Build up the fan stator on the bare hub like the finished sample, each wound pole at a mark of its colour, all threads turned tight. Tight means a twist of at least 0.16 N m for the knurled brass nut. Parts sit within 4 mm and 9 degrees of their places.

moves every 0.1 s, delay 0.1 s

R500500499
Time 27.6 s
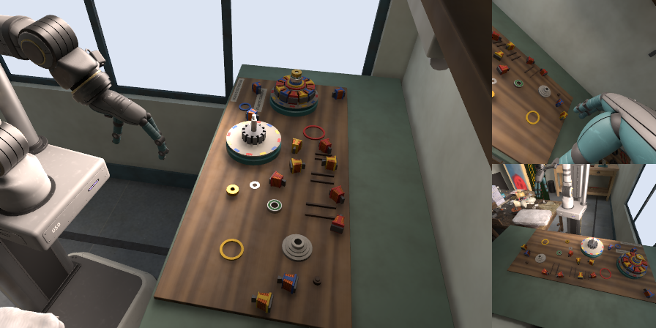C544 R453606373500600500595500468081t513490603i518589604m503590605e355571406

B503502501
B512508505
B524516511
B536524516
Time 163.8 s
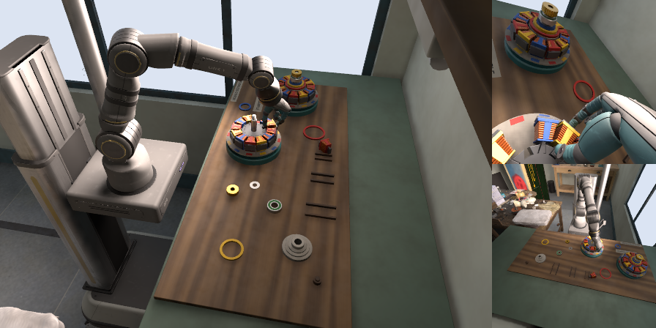C544 R521664465472596507592525531017t513519604i513559605m506538552e436595441

hold
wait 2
R500500500t501508498i501492498
R500501500t499500500i500499500
Rt500499500i500501500
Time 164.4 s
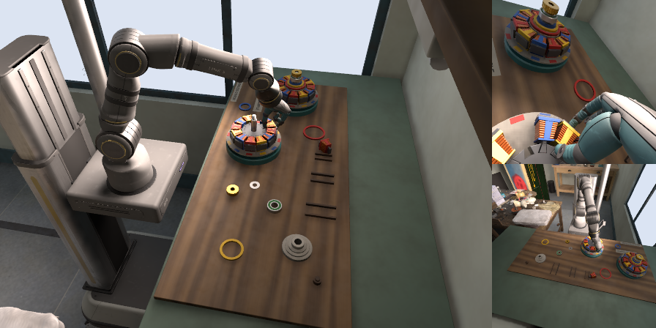C544 R521665465472596507592525531017t513518604i513559605m506538552e436595441

R500498499t500499500i500502500
R501487499500501499500t500498500i500502500
R504476498499503498500t501500500i500499500
R513472497495513494500t500496500i500503500
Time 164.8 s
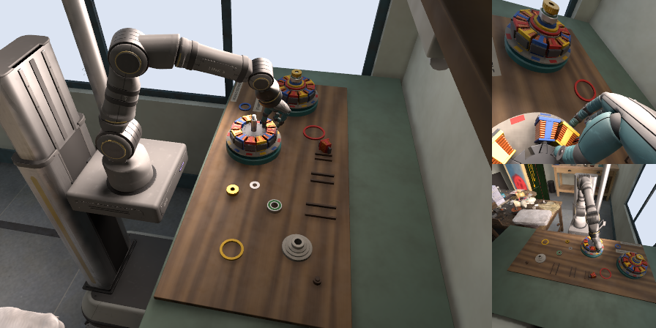C544 R521664465472596507592525531021t513516604i513561605m506538552e436595441

R523476495491525489500i500504500m500499504
R533488493489535485500t500497500m500499505
R538497492490541481500t500499500m500500505
R541503492492544480500m500500505
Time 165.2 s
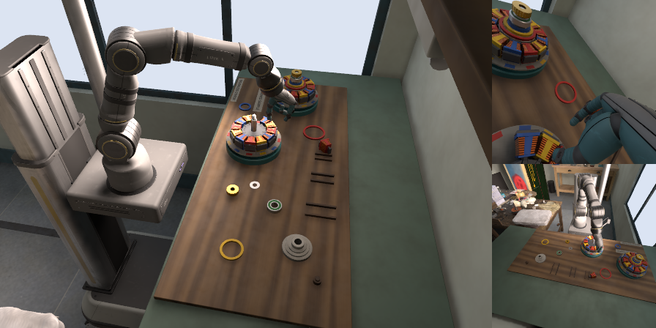C544 R527657464482598504598518510025t513513604i513565605m506537555e434594442

R542505492494545478500m500500505
R542506493496545477500
R542506492498544476500m499499502
R542507492501544475500
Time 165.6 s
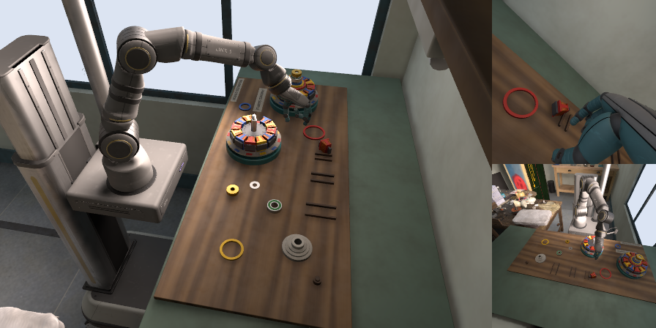C544 R540658461504600500592496462026t513513604i513565605m506537561e439596447

R541507492503544475500
R539509492505542476500
R535511493507537478500
R526516494506526483500
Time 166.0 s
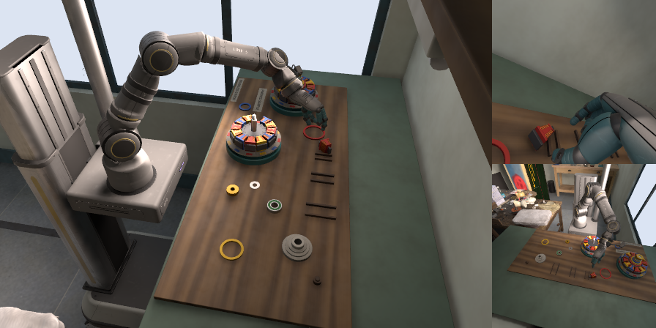C544 R554660459529596494561477424025t513513604i513565605m505536562e450604456

R516520496504516489500
R507516498
R502510499
hold
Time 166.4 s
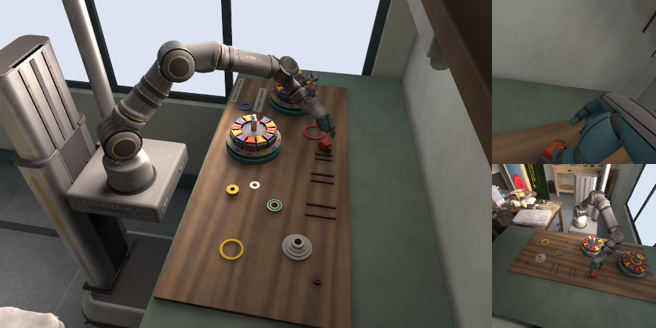C544 R561666457541591491537474411025t513513604i513565605m505536562e457612462

hold
hold
hold
R500509499
R500518499t500503500i500498500
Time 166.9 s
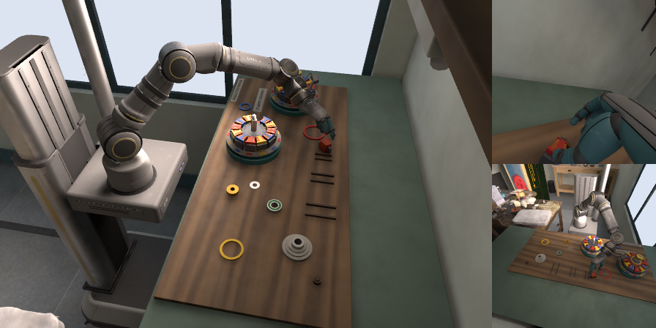C544 R562667458541591491537474411025t513513604i513565605m505536562e457612462

R500525499500501500500t500505500i500495500
R500524499
R500517499t500504500i500495500
Rt500504500i500495500
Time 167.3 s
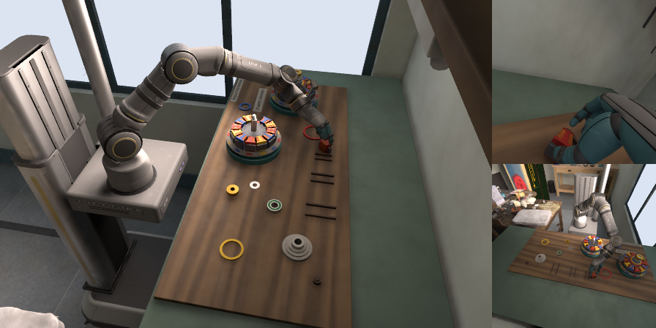C544 R562673458541591490536474410020t513516604i513562605m505536562e459614463

Rt500504500i499500500
Rt500503499i500496499
Rt500508498i501489497m501500498
Rt501514497i502483496m501500497
Rt501514497i502483496
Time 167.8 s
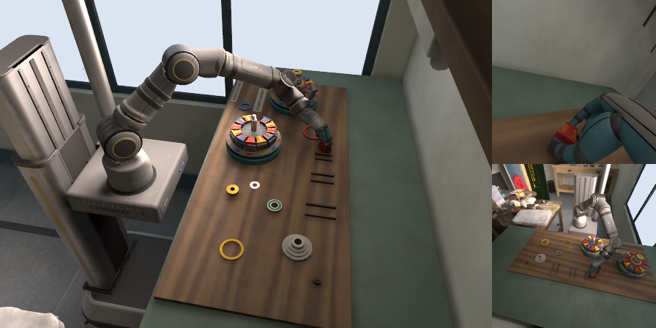C544 R562675457541590490536474410016t513519604i513560605m505536560e459615464

R499499499t501515497m500500497
R499489499m500500497
R496478501500501501500t501515496
R480468506501506501500t500510498i501489498m500500497
R460464513501512501500t500506499i500493499
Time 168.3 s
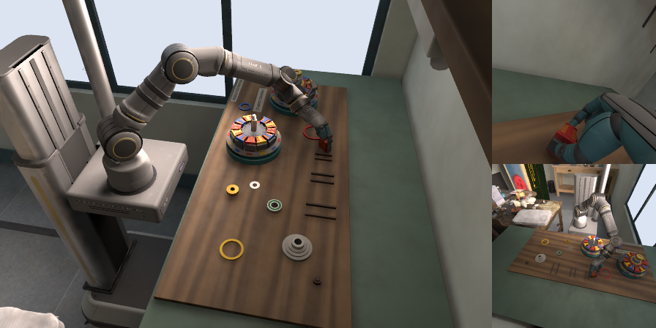C544 R561672458541591490536474410016t513519604i513559605m506536556e459614463

R442465519501518501500t500507498m500500498
R432468522500521501500t501509498i501490498m500501498
R429470523500523501500t501511497i502489497
R427471524500523501500t501513497i502487496
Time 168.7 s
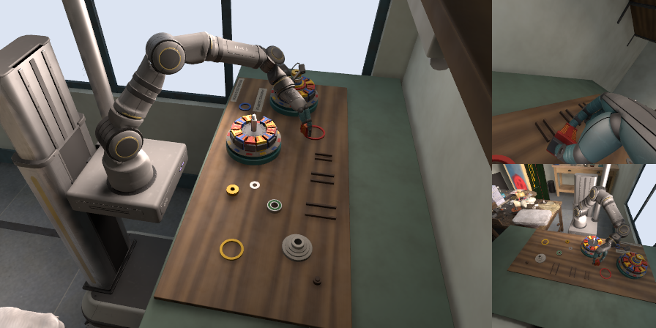C544 R544661463538591484519475405017t513519604i513559605m506537554e450607464

R427471524500523501500t501515497i502486496m500501499
R429473524499523501500t501516496i501485496
R437481521499520500500
R449492517499517500500i502485496
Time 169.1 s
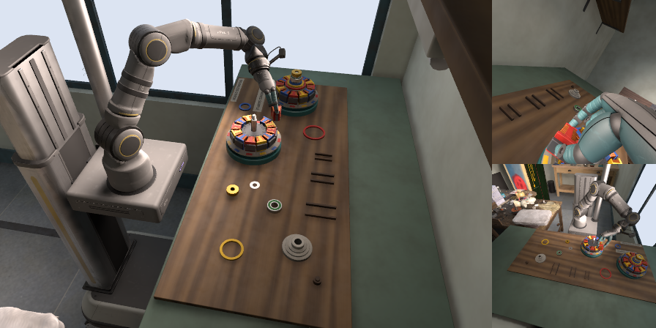C544 R521652471533591475496475403017t513519604i513558605m506538553e441602465

R466506510499512500500
R481515505
R492515501
hold
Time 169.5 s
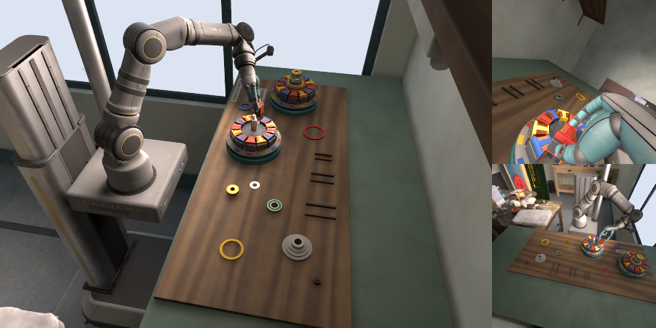C544 R510654474530591470483474405017t513519604i513559605m506538553e438601466

hold
R500500499
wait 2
R500500499501501501500
R501500499503502503500
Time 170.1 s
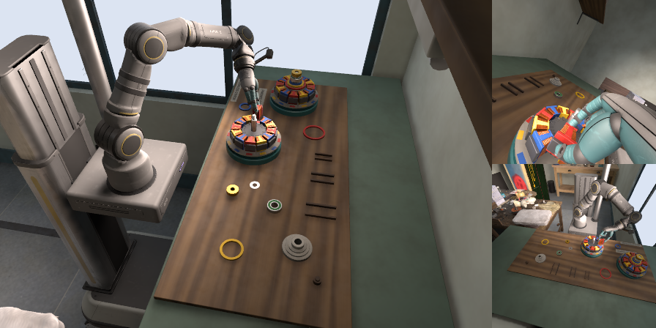C544 R510655474529591470483474405017t513519604i513559605m506538553e438602467

R501502499504503504500
R501503499
R500505499
R500506499
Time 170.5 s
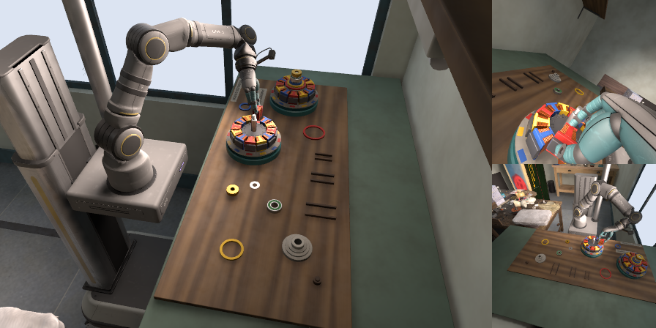C544 R510656475525593472482476405017t513519604i513559605m506538553e439602467

R500507499
R500507499
R500507499
R500506499
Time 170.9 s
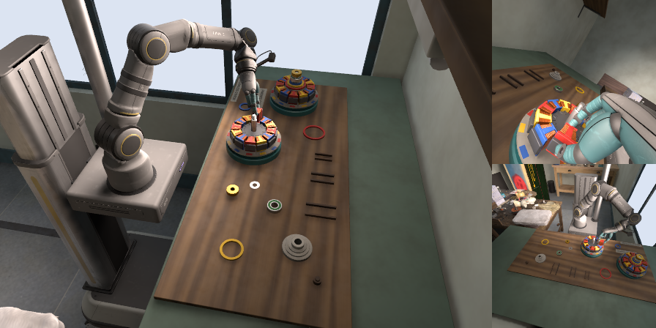C544 R510659475525593472481476405017t513519604i513559605m506538553e440603467

R500506499
R500506499
R500506498
R500506498
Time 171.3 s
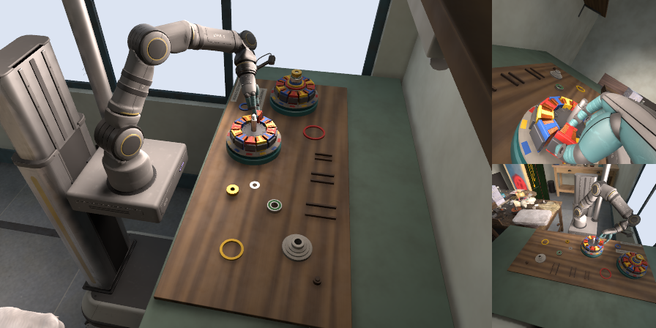C544 R510661475525593472481476405017t513519604i513559605m506538553e440603467

R500507499
R500507499
R500507499
R500506499
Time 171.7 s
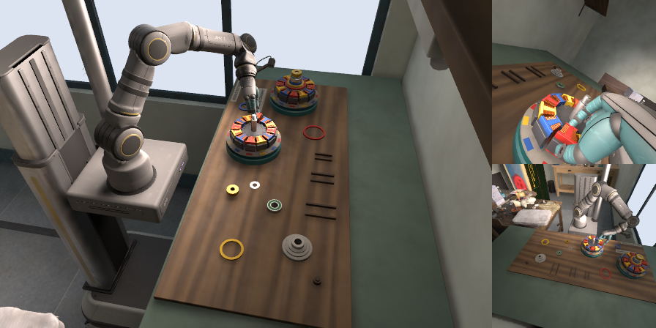C544 R510663475525593472481476405017t513519604i513559605m506538553e440603468

R500505499
hold
hold
hold
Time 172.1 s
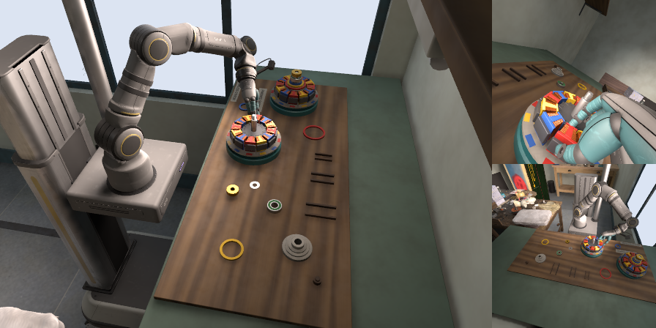C544 R510665475525593472481476405017t513519604i513559605m506538553e441604468

hold
R500500499t501508498i501492498
R500501499t500499500i500499500
Ri500501500
R500499499t500499500i500502500
R500490500t500499500i500502500
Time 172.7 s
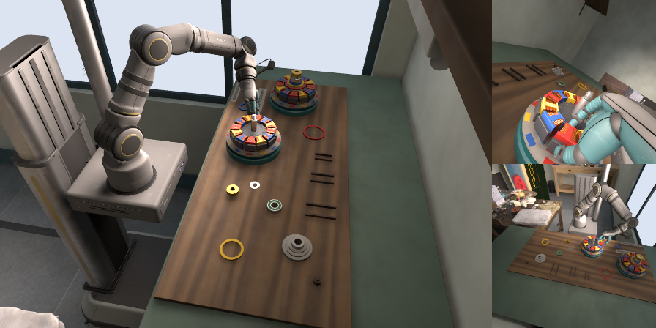C544 R510665475525593472481476405019t513517604i513560605m506538553e441604468

R499480503500498501500t500498500i500503500
R495475517501490506500t500497500i500503500
R491477532502481511500m500499503
R487483544503473514500m500500505
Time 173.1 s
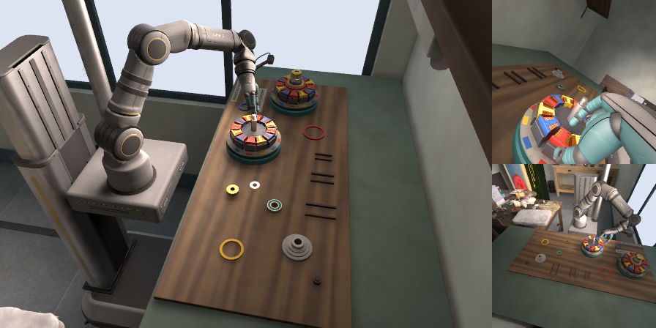C544 R509660477524594474487476404023t512515604i513563605m506538553e440603468

R487489546504472515500m500500505
R489499537504477512500m500500505
R493506525503484508500m500499504
R496508512m500499504
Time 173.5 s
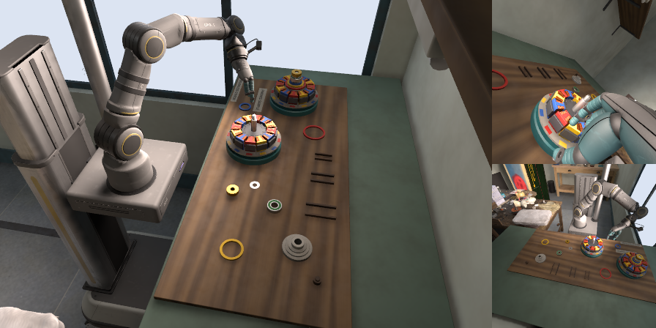C544 R505657491515597483517480403024t512514604i513564605m506537559e437602468

hold
hold
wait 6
Ri499502500
Rt500494501i499508501
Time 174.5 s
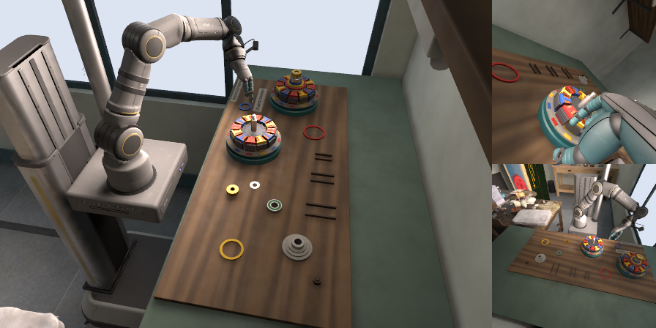C544 R504659494514598485522482404024t512514604i513564605m506537562e437602469

Rt500486501i499516501
Rt500479500i500521499
Rt501481498i501516497
Rt500488498
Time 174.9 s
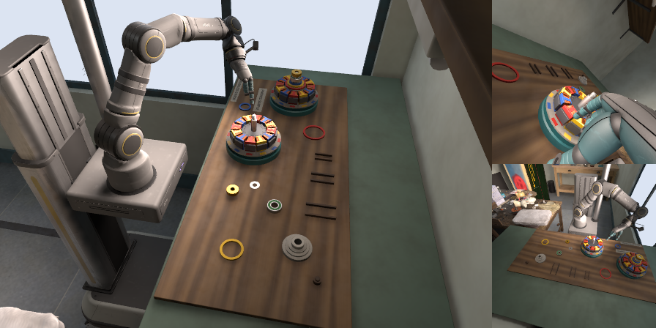C544 R504659494514598485522482404049t512498605i512583606m506537562e437602469

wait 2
Ri500501500
hold
R500500501500499501500t500504501i500491499
R499502506501496502500t500509500i500484493
R497506513502491504500t500511496
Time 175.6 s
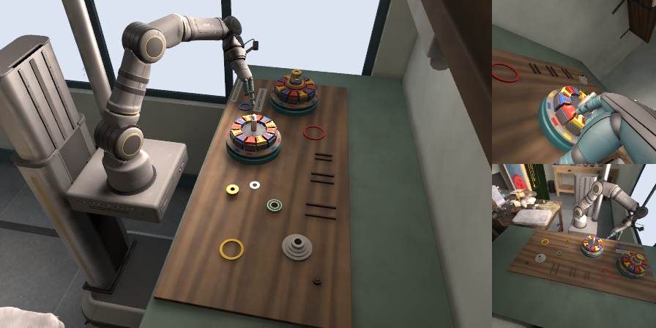C544 R504659494514598485522482404059t513490604i513587604m506537562e437602469

R494511520503487506500t500513489i500490488
R492516525504484507500t500512487i500490493
R491520529504482507500t501510490i501490495
R491521530505481507500t501511495i501490499
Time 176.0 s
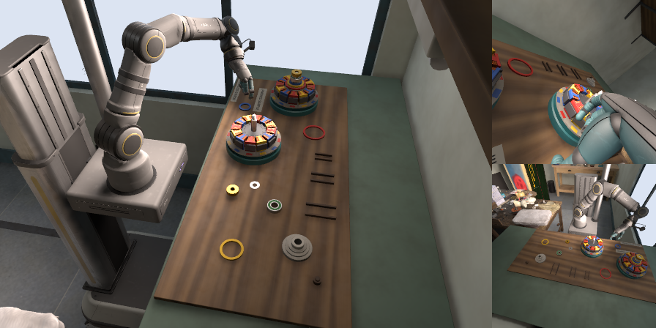C544 R502662499510599488534485407033t513506595i513568593m506537562e437602469

R492520529505481507500t501510498i501489500
R492518527505483506500t501512499i501495500
R493517524505484506500i501495500
R494515520505487504500
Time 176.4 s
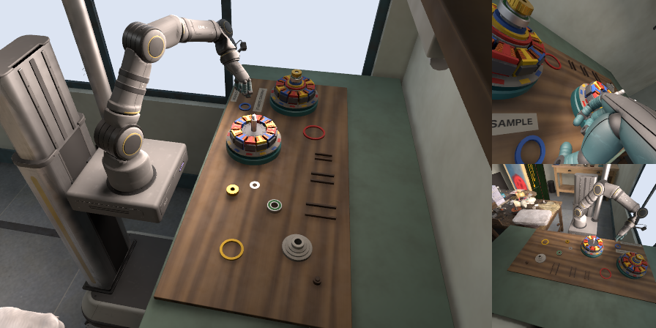C544 R499668509505600494553493416015t514519590i514557592m506537562e436603471

R496512514504491503500t500498500
R498509508502494502500t500498499i501494498m500500499
R499507505t500499500i500499500m500500501
R500506503501498501500t500501500i500498500m499500500
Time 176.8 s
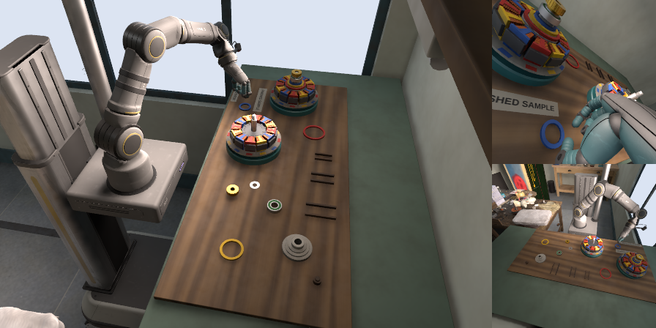C544 R497673515501600499563498422010t514522590i515553591m506537562e436603471

R500504502t500506498i500496498m500500498
R500503501501498500500t500502500i499502500m500500501
R500503501t500501501m500500501
hold
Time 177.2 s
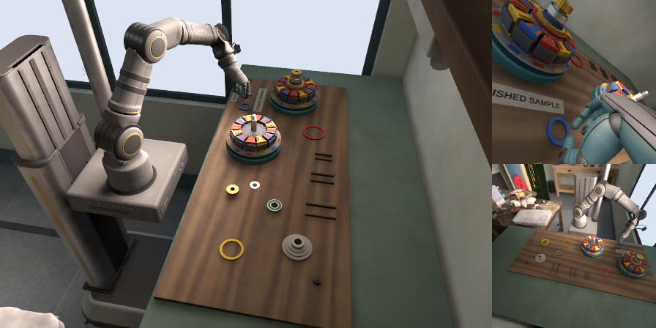C544 R497675516500600500565499424005t514525589i515550590m505536561e437604472

hold
hold
R500500499
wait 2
R500509500501500501500
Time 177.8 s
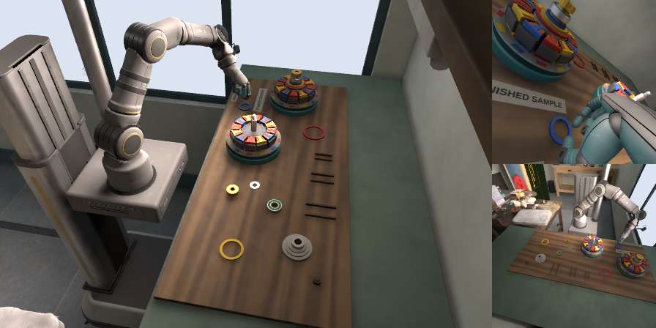C544 R497675516501600500566499424008t514525591i515554591m505536562e437604472

R501518500
R501526500
R501525500t500503500i500498501
R500518499t500505500i500496501
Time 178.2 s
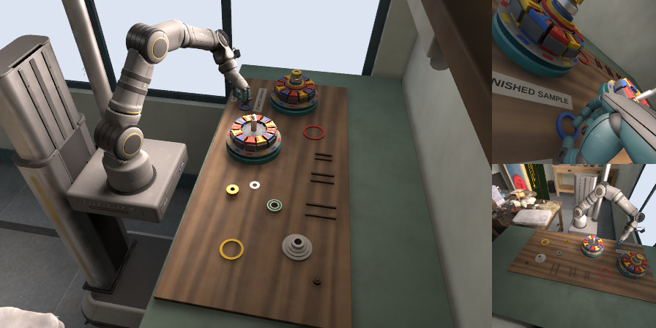C544 R497681517500600500565500424008t514525591i515554591m505536562e437605473

Ri500495500
Ri501494500
Rt500502500i501494500
Rt500502500i501495500
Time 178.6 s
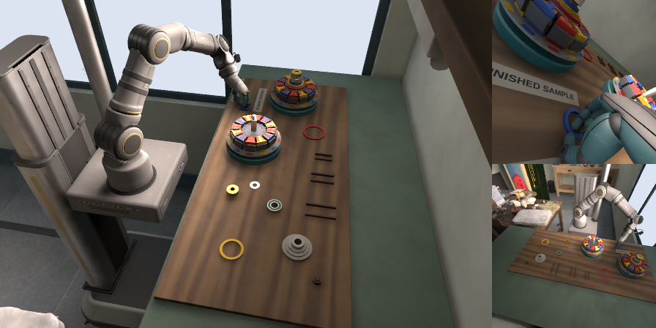C544 R497684517500600500565500424001t515529591i515549592m505536562e438606474

Rt500503500i500495500
Rt500501500i500497500
Rt500501499i500498499
Rt501503497i501496497m500500498
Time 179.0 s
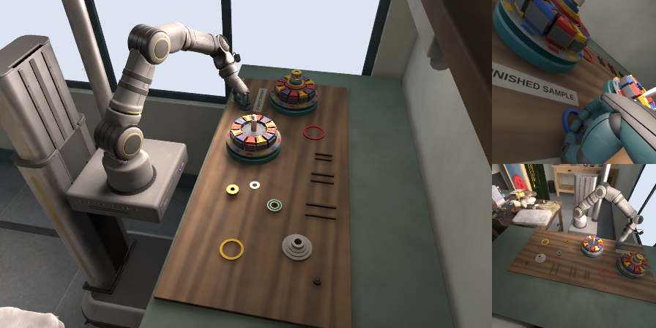C544 R497684517500600501565500424000t514531591i516546592m505536562e438606474

Rt501505496i501495496m500500497
Rt501505497i501495497
R500498499t501506497i501494497m500500497
R501485499
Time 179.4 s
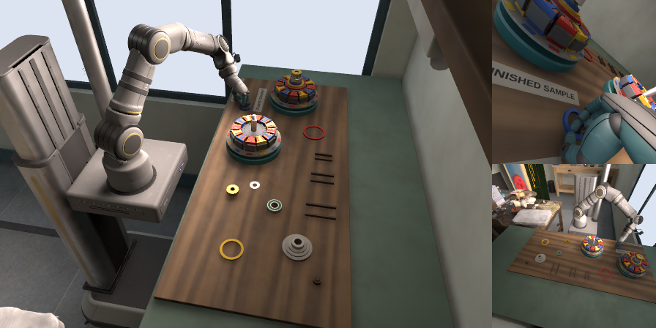C544 R497684517500600500566500424000t515531590i516545591m505536560e438606474

R504472495m500500497
R519468479
R537474460
R552486443m500500498
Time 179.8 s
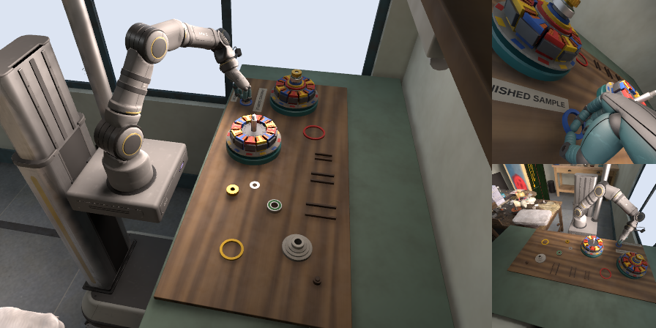C544 R500677514500600501566501424000t515531590i516545591m505537557e437604472

R560494434
R562499431
R563501430m500500498
R564501430
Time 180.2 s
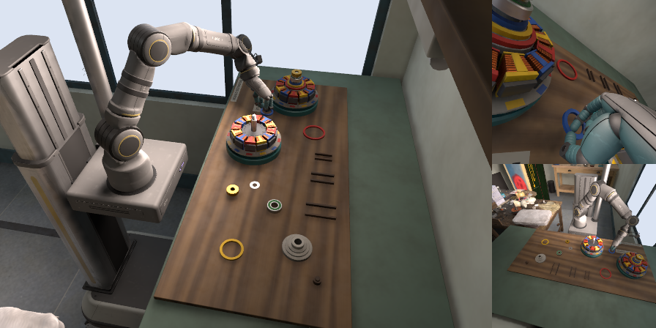C544 R518675494499600501565501424000t515531590i516545591m505537555e441602465

R563501430
R563501430m500501499
R562501430
R560501433
